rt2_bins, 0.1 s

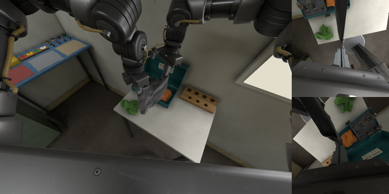R 562 -63 302, -4 5 -100, 81 59 0, 2. L 406 64 331, 3 -4 -100, -80 -59 1, 2. Base. Head 5 55. Camera 122 6 692, 57 5 -82, 9 -100 0

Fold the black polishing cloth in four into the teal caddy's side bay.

0 128 128 128 128 128 128 255 128 128 128 128 128 128 253 128 128 125 128 128
